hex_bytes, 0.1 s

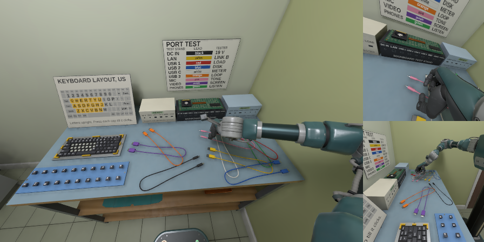R 149 503 404, -24 97 9, 33 0 94, 9, tips 17 30 107, 18 65 107, 6 43 75, -10 40 66, -21 39 60. Base. Head -4 45. Camera 569, 0 71 71, 100 0 0

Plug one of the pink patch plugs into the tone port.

7F4807823800800800E65800800800800800800800800800800800800800800800800800800800800
